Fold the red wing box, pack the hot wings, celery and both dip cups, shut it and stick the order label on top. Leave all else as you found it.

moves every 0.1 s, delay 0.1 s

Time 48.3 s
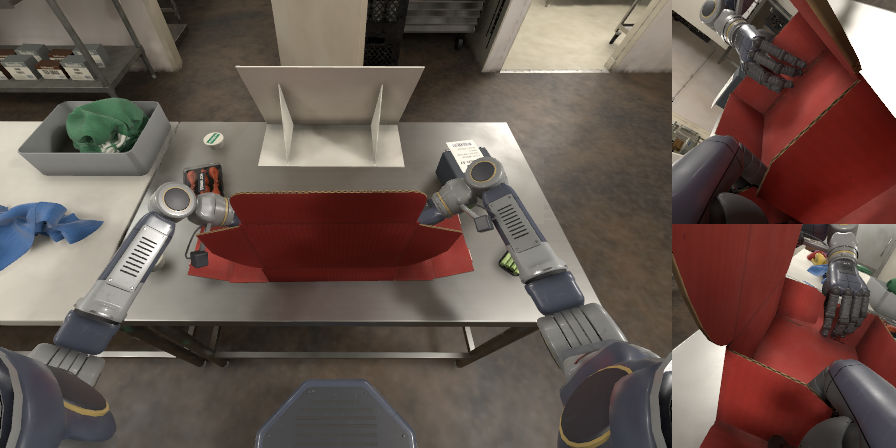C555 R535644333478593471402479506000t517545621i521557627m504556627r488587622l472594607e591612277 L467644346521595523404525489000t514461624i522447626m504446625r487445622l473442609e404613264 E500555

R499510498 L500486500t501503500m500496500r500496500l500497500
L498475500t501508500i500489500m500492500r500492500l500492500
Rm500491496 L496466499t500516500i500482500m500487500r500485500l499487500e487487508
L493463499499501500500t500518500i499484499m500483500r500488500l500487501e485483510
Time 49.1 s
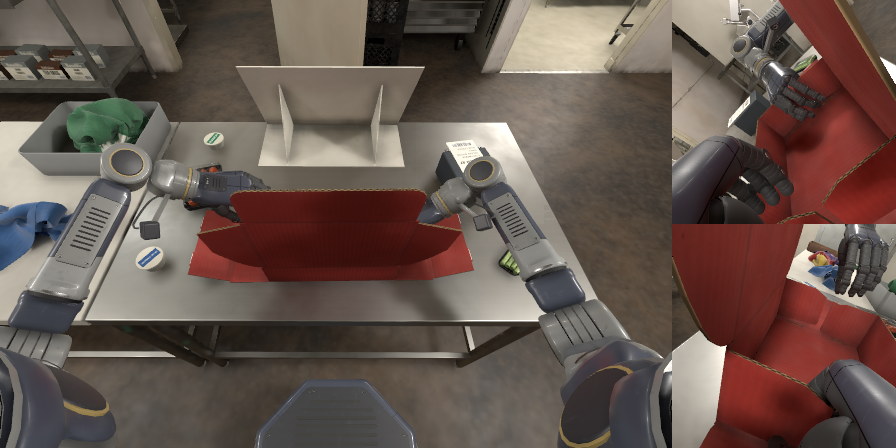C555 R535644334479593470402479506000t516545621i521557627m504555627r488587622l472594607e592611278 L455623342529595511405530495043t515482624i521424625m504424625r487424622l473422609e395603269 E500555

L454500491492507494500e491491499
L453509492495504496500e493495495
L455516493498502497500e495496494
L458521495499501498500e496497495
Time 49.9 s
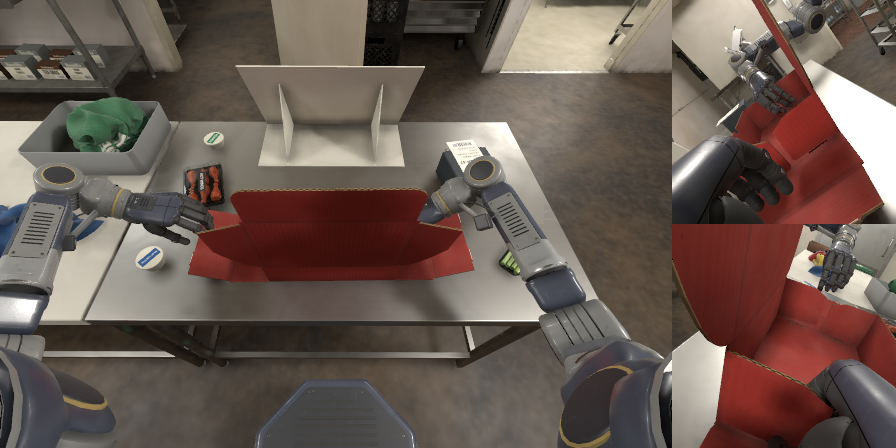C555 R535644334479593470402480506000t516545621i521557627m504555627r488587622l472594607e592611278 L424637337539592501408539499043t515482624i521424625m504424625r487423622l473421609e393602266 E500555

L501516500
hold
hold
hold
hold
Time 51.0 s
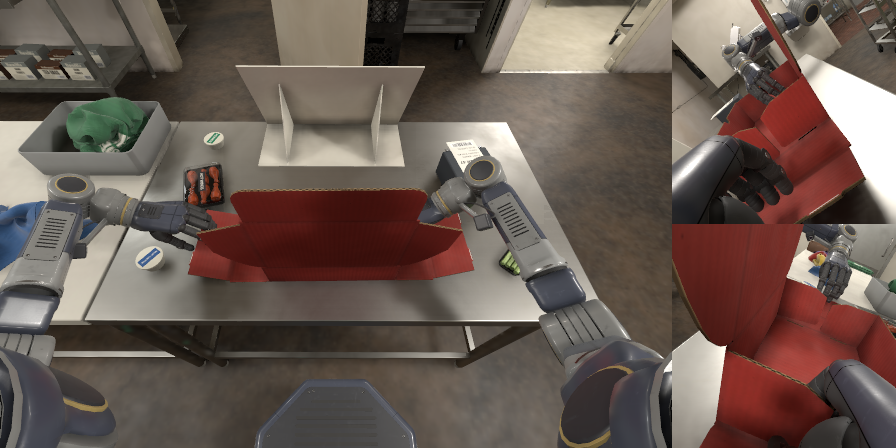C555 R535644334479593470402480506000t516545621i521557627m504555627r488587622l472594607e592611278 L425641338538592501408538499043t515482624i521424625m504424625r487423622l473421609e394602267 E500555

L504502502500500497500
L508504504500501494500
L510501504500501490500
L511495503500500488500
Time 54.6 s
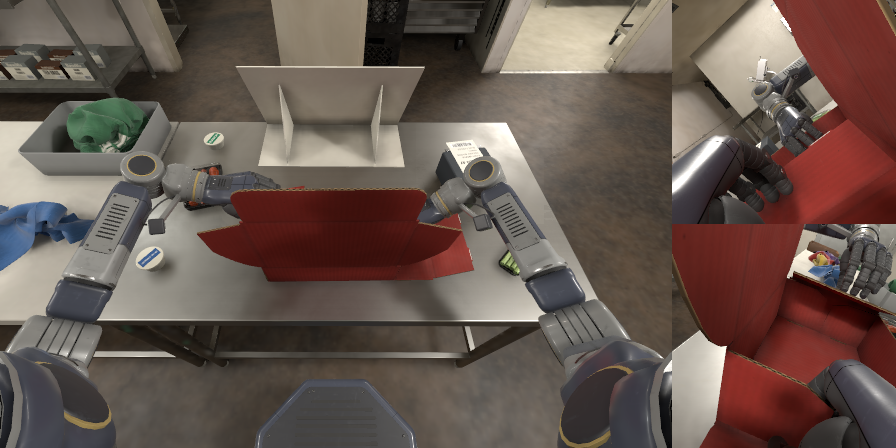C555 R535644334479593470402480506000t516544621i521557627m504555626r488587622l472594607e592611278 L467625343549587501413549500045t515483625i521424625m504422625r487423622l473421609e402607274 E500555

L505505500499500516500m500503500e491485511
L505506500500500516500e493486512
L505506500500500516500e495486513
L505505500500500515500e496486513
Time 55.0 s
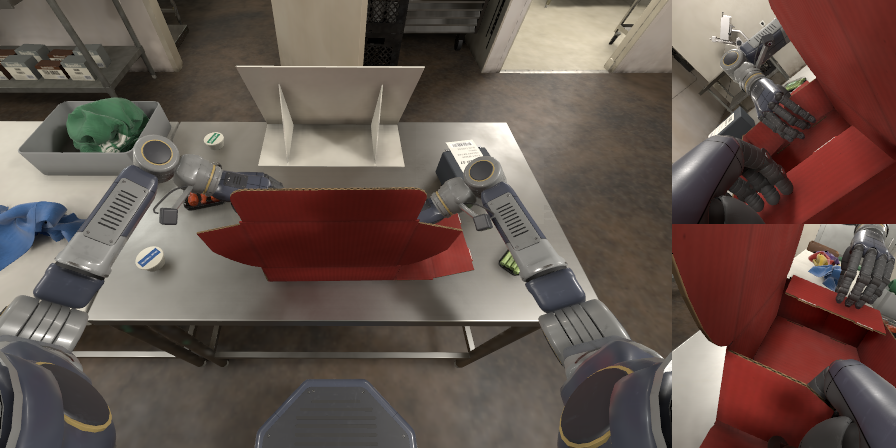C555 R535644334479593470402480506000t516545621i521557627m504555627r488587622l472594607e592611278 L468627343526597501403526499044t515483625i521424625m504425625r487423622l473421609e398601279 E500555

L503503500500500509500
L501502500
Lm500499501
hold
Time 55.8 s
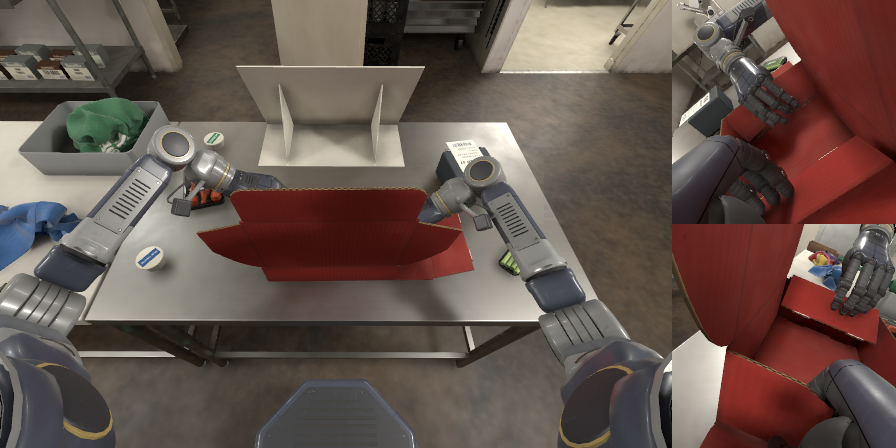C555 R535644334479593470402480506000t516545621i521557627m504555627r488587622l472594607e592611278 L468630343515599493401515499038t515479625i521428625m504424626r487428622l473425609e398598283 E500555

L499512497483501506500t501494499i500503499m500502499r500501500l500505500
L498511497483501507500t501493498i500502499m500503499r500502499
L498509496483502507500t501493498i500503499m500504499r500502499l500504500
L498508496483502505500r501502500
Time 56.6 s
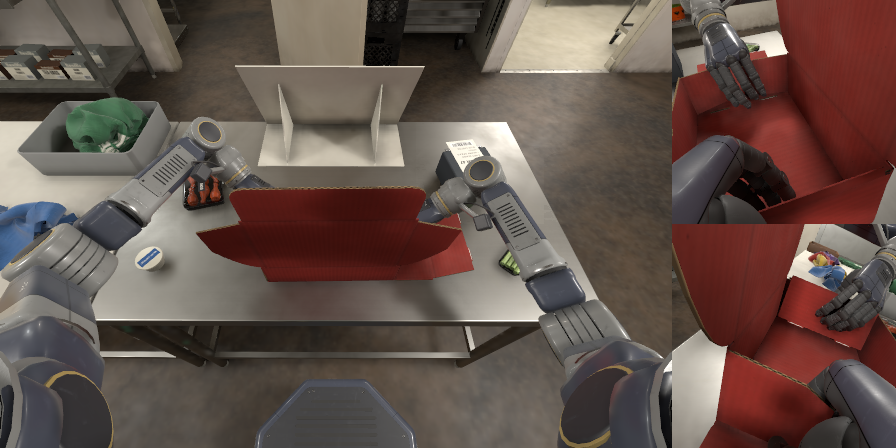C555 R535644333479593470402479506000t516544622i521557627m504555627r488587622l472594607e592611278 L466636339501587450400501499023t515469623i521433625m504429625r488428622l473430609e407591298 E500555

L495504498500498497500t501494499i500506499m500503499r500503500
L495503498500497495500t501493498i500507498m500504499
L495503498500496494500t500492498i500508498m500505499r500504499
L495502499500495493500t500492498i500509498m500505499r500504499
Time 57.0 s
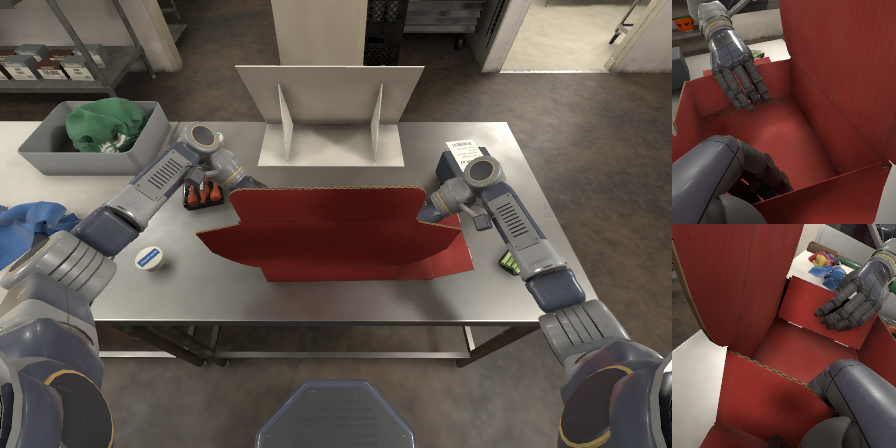C555 R534644333478593470402479506000t516544622i521557627m504556627r488587622l472594607e592611278 L465636339510586451400509495020t516467622i521434625m504430625r488428622l473430609e406593295 E500555

L496502499500495493500t500492498m500505499l500503500
Lt500491497i499510497m500506498r500504499
L497501500500498499500t501490497i499511497
Lt501489497i499512497m500506498r500505499
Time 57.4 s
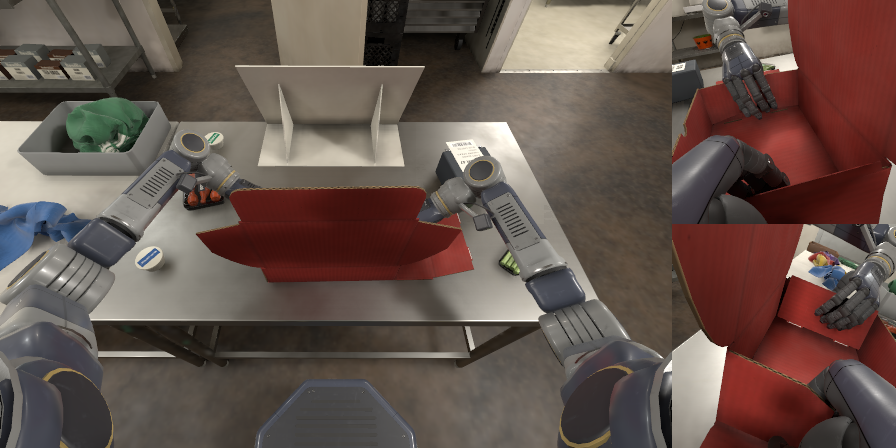C555 R535644333478593470402479506000t516544622i521557627m504556627r488587622l472594607e592611278 L465636338517585451401515492018t516466622i521434625m504431625r487429622l473429610e405596293 E500555

Lt501488497m500507498l500504499
L498501500500499499500t501487496i500513496
L497502500500498498500t501485496i500514496m501507498
L497502500500497497500t501484495m501507498r501505499
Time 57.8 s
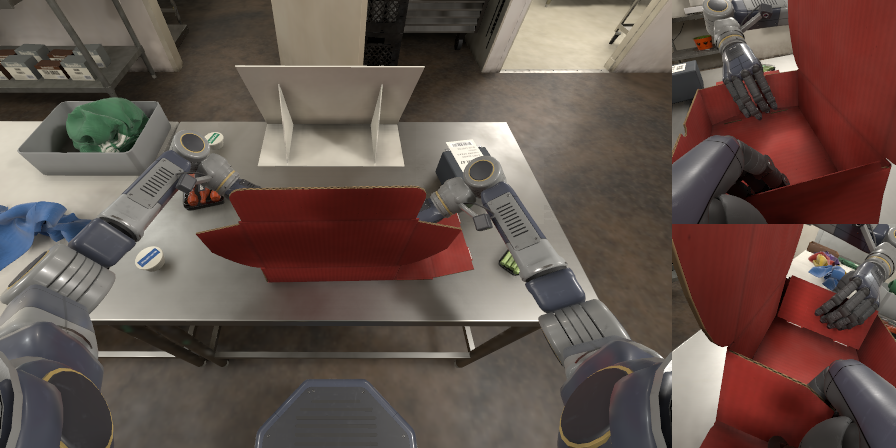C555 R535644333478593470402479506000t516544622i521557627m504556627r488587622l472594607e592611278 L465636338518585451402516491017t516465622i521435625m504432625r487430622l473430609e405596293 E500555

L497502500500497497500t501483494i499515495m501508497l500504500
L497502500500497497500
L498502500500498499500t501481493i499516494r500505499l501504500
L498502500500499501500
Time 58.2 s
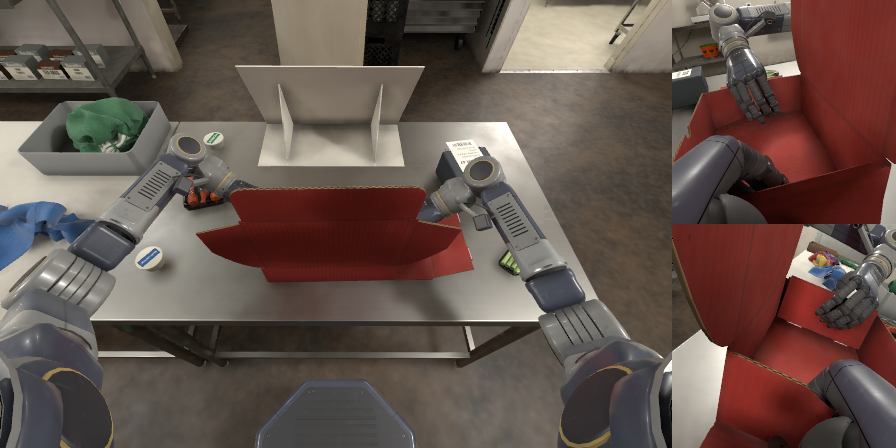C555 R535644333478593470402479506000t516544622i521557627m504556627r488587622l472594607e592611278 L465636338522584451402519490016t516465622i520435625m504432625r488430622l472430609e405597292 E500555

L498502500500499502500t502479492i500517494m500508497r500505499l501505499
L499501500500500503500
Lt502478491i500518493m500508497r500506498
Lt502477490i500519493m500509497
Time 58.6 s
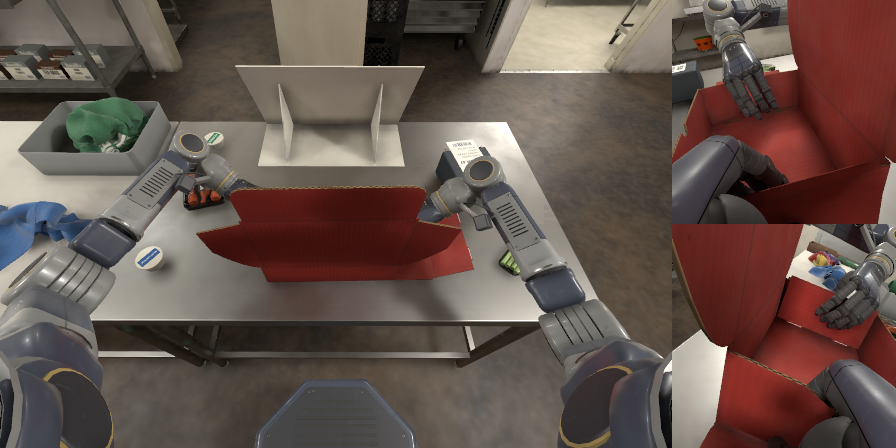C555 R535644333479593470402479506000t516544622i521557627m504556626r488587622l472594607e592611278 L465637338517585451401515492014t516464622i521436625m504433625r487432621l473432609e406596293 E500555

Lt502476490i500520493m500509497
Lt502475489i499520492m500509497
hold
Lt502473488i499521492m500509497
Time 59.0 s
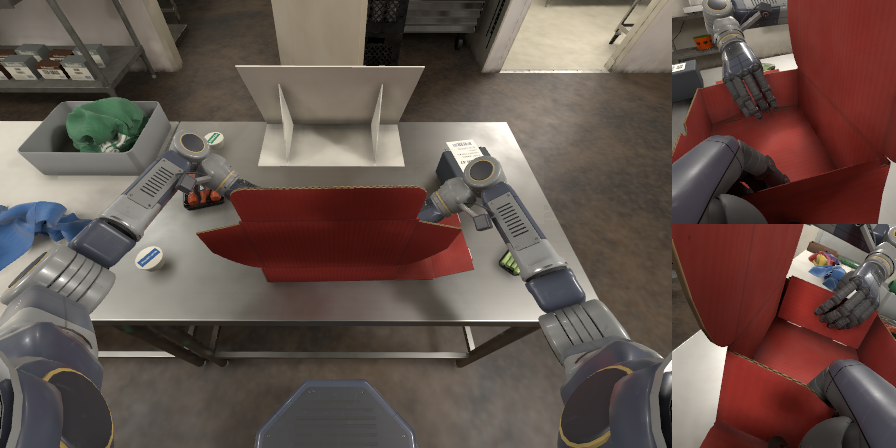C555 R535644333479593470402479506000t516544622i521557627m504556626r488587622l472594607e592611278 L465637338517585451401515492013t516464622i521437625m504434625r487432621l473432609e406596293 E500555

L499501500
Lt502478490i500518493m501508497r501504499
L499501500500499500500t500491497i498507498m500503499r500502500l500501500
L500501500500500501500t500501500i498499500m500499500r500499500l500499500
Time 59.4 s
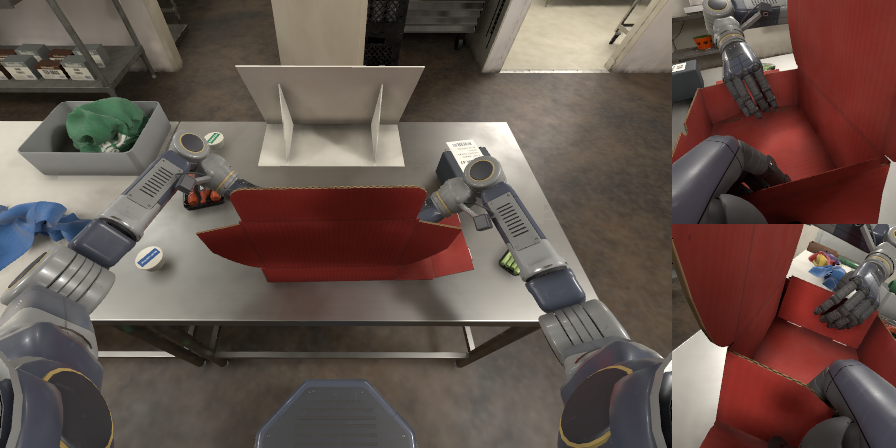C555 R535644333479593470402479506000t516544622i521557627m504556626r488587622l472594607e592611278 L465637338517586451401515492012t516463622i522437625m504435625r487433621l473432609e406596293 E500555

L501501500499502504500t500502500i499498500m500498500r500498500l500498500
L503501500499503508500t500502500i499498500m500498500r500497500l500497500
L503501500500504510500
L503501500500505510500e504487512
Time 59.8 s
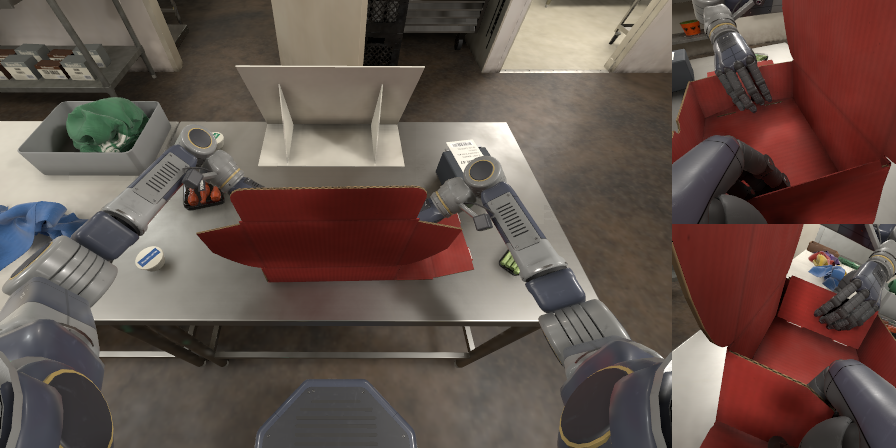C555 R535644333479593470402479506000t516544622i521557627m504555626r488587622l472594607e592611278 L465637338508586450400507496019t516467623i521434626m504431625r487430621l473430609e407594295 E500555

L502501499500504506500i500500499m500500499l500501500
hold
hold
hold
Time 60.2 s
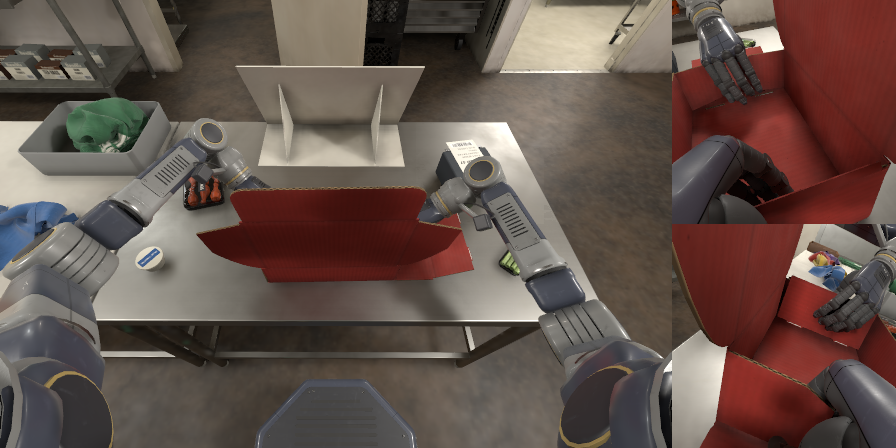C555 R535644333479593470402479506000t516544622i521557627m504555626r488587622l472594607e592611278 L466637338499587450400499500021t516467623i520433625m504430625r487429621l473430609e408591298 E500555

Lt499503501i501500500m500499500l499502500
Lt500489497i500507498m500503499r501502500l499503500
Lt502476491i500514496m500507498r501503499
L500501500500500501500t503470487i499517495m500509498r501504499l500502500
Lt503475489i500514496r500504499l501502500
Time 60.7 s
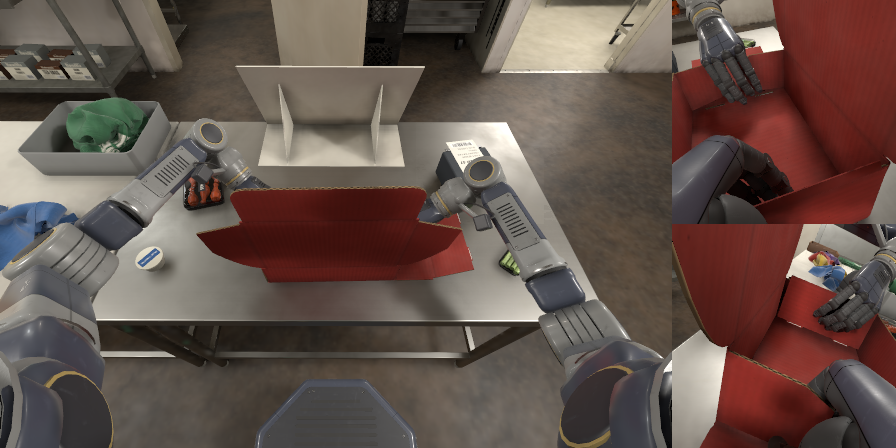C555 R535644333479593470402479506000t516544622i521557627m504555626r488587622l472594607e592611278 L465637338499587450400499500015t516464622i521436624m504433624r488431621l472432609e408591298 E500555

L502499500t503474488i500516495
L502499500m501506498r500503500l500502500
L501499500500499497500t503473487i499518494m501509497
L500499500500497495500r500503500
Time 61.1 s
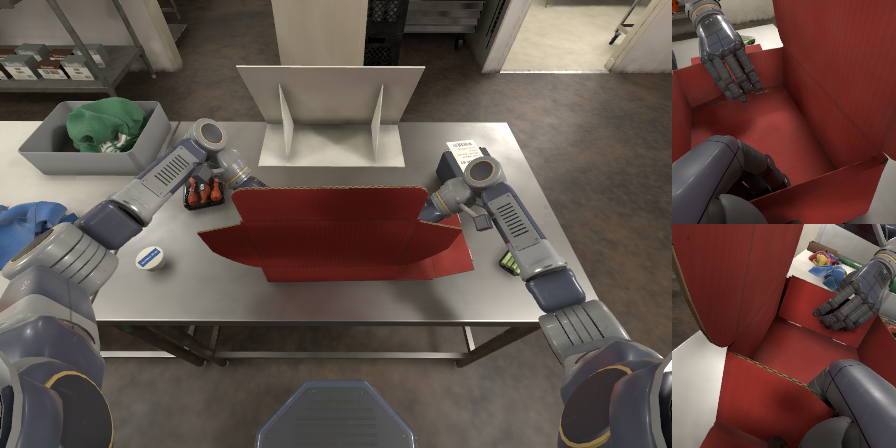C555 R535644333479593470402479506000t516544622i521557627m504555626r488587622l472594607e592611278 L465637338498587450400498500012t516462622i521437624m504434624r488433621l473434609e408590298 E500555

L500500500500496494500t502473487i499519493m500509497r500503499l500502500
L499500500501496492500r500504499
L499499500500495491500l501502500
L499499500500494491500
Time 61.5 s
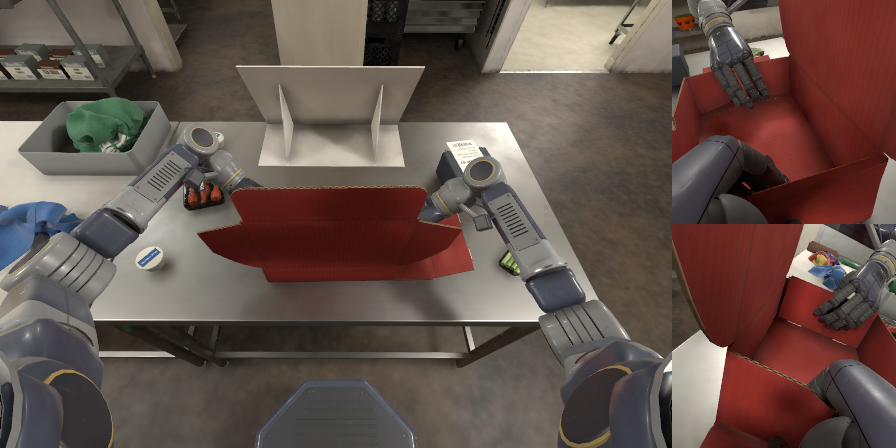C555 R535644333479593470402479506000t516544622i521557627m504555626r488587622l472594607e592611278 L465637338511586451401509495010t516462622i522438625m504436624r488434621l472434609e406594294 E500555

L499500500500495493500
hold
hold
L500501500499497497500
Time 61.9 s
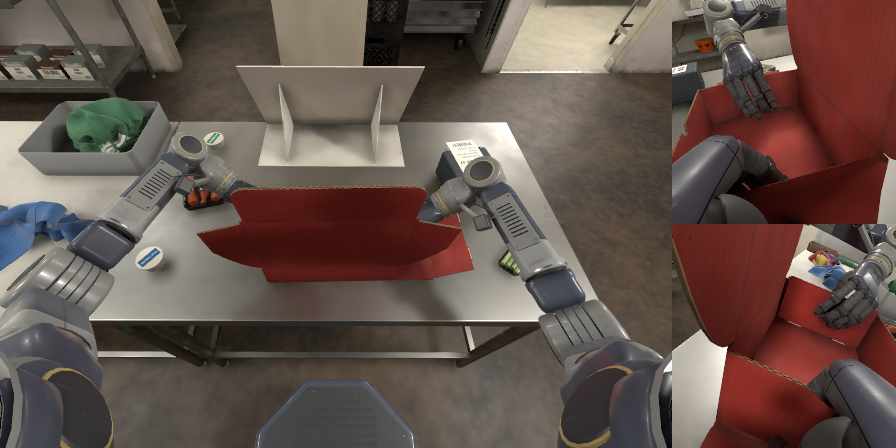C555 R535644333479593470402479506000t516544622i521557627m504555626r488587622l472594607e592611278 L465637338518586452402516492010t516462622i522438625m504436624r488435621l473434609e405596292 E500555

L500502500499496496500
L499502500498495495500
L499502500498495495500
L500502501499497499500
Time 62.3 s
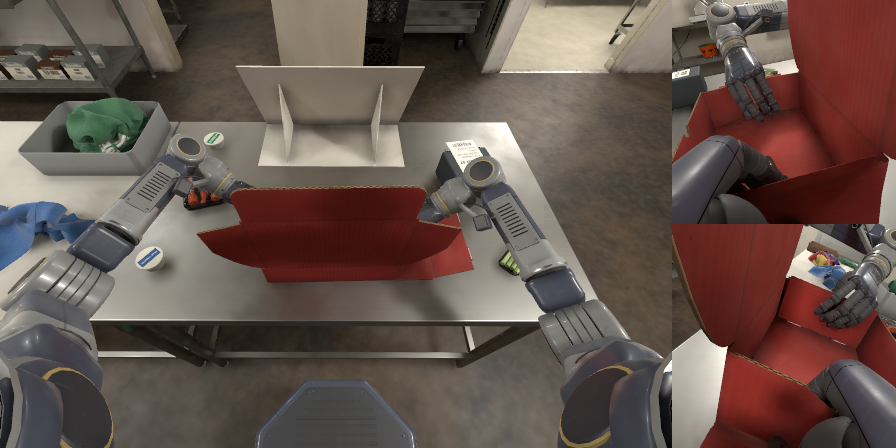C555 R535644334479593470402479506000t516544622i521557627m504556626r488587622l472594607e592611278 L465637338522585452403520491010t516463622i522439625m504437624r488435621l473434609e405597291 E500555

L500502501499499504500i498516494m500505498
L501502500498501506500
L502502500498502507500
Lt503472486i500519492m500508497r500502500l501502499
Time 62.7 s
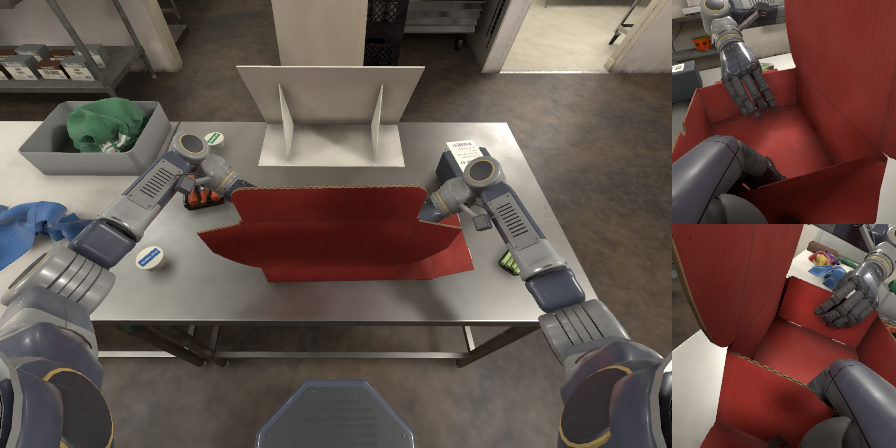C555 R535644334479593470402480506000t516544622i521557627m504555626r488587622l472594607e592611279 L464637339515586451401514493008t516461622i520439625m504437624r488436621l473435609e406596293 E500555

L502502500499499500500
L502503500499498498500
L502504500499498497500t502473487r500503499
L502507500498498497500
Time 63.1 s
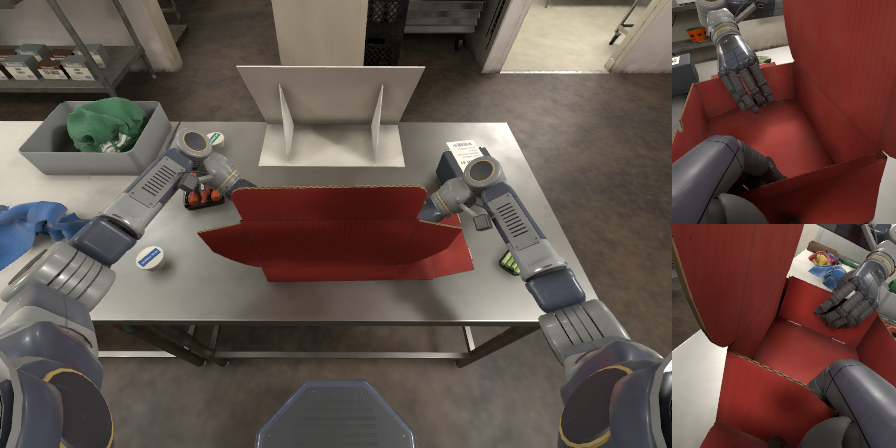C555 R535644334479593470402480506000t516544622i521557627m504555626r488587622l472594607e592611278 L464637339514587452401512493006t516460622i522440624m504439624r488437621l474436608e406595294 E500555

L502510500e502502500
L502513500t503471485i498516494r500502500l499499501e502502500
L501516500
L502518499
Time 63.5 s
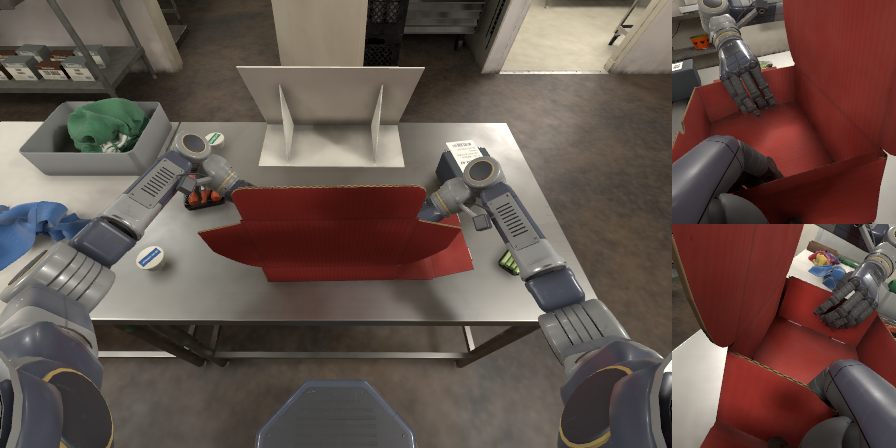C555 R535644334479593470402480506000t516544622i521557627m504556626r488587622l472594607e592611279 L464638339516587453401515494005t518460622i521441624m504440623r488439620l473436609e406595294 E500555

L502519499r500502500l500502500
L502520499
Lr500502500
Lr500502500l500502500
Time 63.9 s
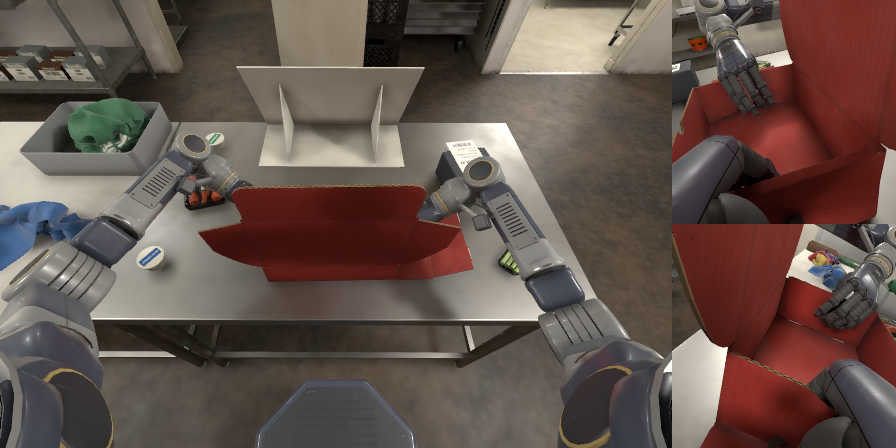C555 R535644335479593470402480506000t516544622i521557627m504556626r488587622l472594607e592611280 L464639340515588454401515496003t519459621i520441624m504441623r488440621l472436609e406595295 E500555

hold
Lr500503499l500502500
hold
Lt500476488i500514494m501503499l501502500
L503520499t499482493i500510496m500501500r500501500
Lt498486495i500508497
L502521498t497489497i499506498m500499501
L502522498t497491498i499504499
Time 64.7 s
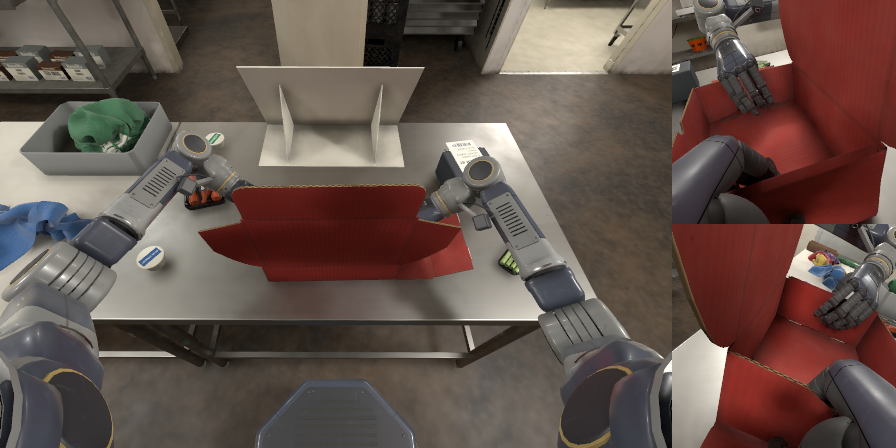C555 R535644335479593470402480506000t516544622i521557627m504556626r488587622l472594607e592611280 L464639340515588455401515496004t520460622i521442624m504441623r487441621l473439609e406595295 E500555

Lt497491498i500503499m500498501
L501519498t497491497i500502499
Lt497492497
Li500501500
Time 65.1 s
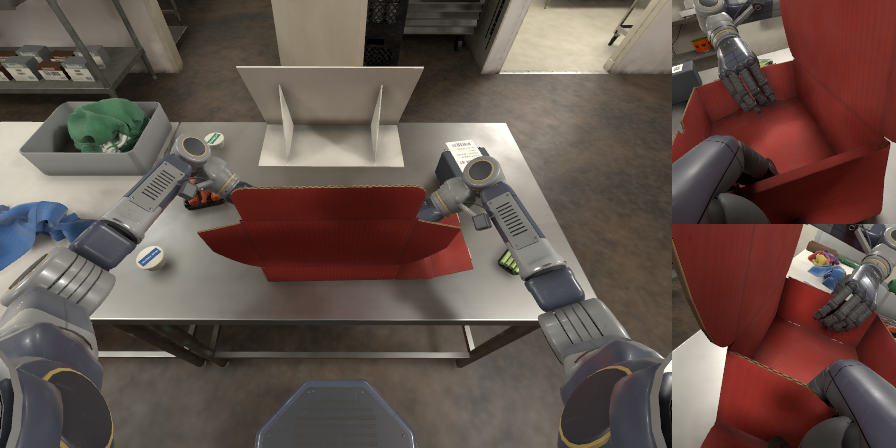C555 R535644334479593470402479506000t516545621i521557627m504556627r488587622l472594607e592611280 L464640340516589457401516495007t520463623i521442624m504439624r487442621l472439609e405596293 E500555

L501518498491498501500t497493498m500499500r500499500
hold
Lt496493498
L500517497
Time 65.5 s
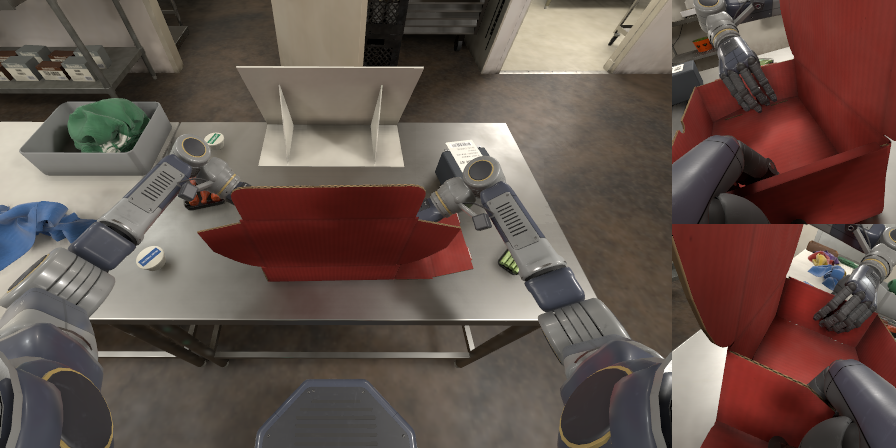C555 R535644334479593470402479506000t516544622i521557627m504556627r488587622l472594607e592611280 L465640340516589458401516495008t520464623i521442624m504438624r487441621l472439609e405597293 E500555

hold
R500509498t501511496i500492498m501492497 Lt497494498i499500500
R500505499499500500500t500505498i500497499m500497499 Lt499497499i499500500
R500500499500500500500t500499500i500501500m500501500 Lt500501500i500499500
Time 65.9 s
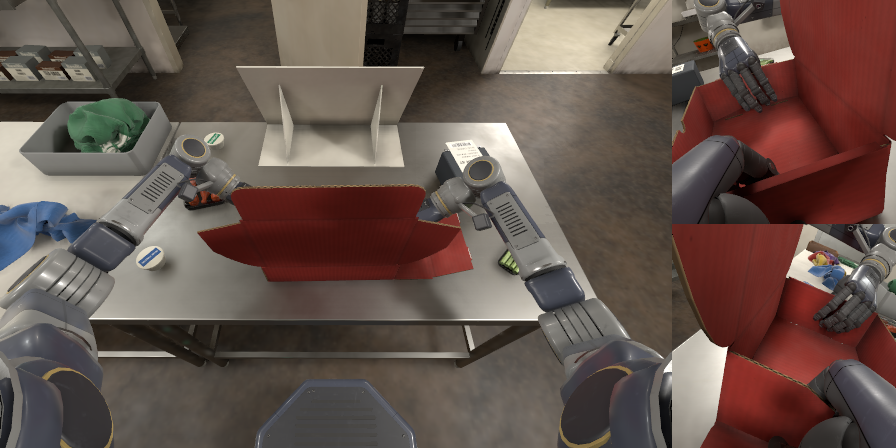C555 R535644334479593470402480506000t516544622i521557627m504556627r488587622l472594607e592611280 L465640340517589458401516494009t519464623i521442624m504438624r487441621l472439609e405597293 E500555

R500498499t500498500i500504500m500502500r500502500l500502499 Lt500502500i501498500m500498500r500498500l500498500
R499498500t500498500i500504500m500504500r500504500l500503499 Lt500503500i501496500m500496500r500496500l500497500
R499496501t500498500i500504500m500505500r500505500l500504498 L499512497491499501500t500503500i500495500m500495500r500495500l500497500
R499494501t500487501i500515498m500512499r500510500l500507496 L499508498493500501500t498506501i500493501m500495501r500492500l501491500
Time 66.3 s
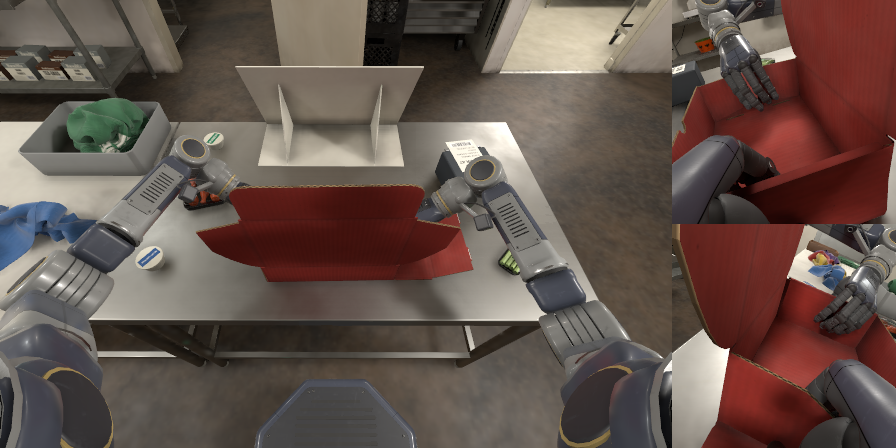C555 R535643334479593471402480506003t515540622i521558627m504558627r488590622l472596607e592611279 L465640340517590459401516494015t520468624i521440624m504436624r487439621l472437609e404597292 E500555

R499485503502500501500t500473501i500523496m500518499r500515500l500508496 L499507498493500500500t497507501i500494501r500494501l501490500
R499475505503500501500t500476501i500519497m500515499 L499507497493500500500t496505501i500495501r500495501l501490499
R498467507504500501500t500488501i500509499r500505499 Lt497503500l501494499
R497462510506501502500t500499501i500500501r500498500e507487511
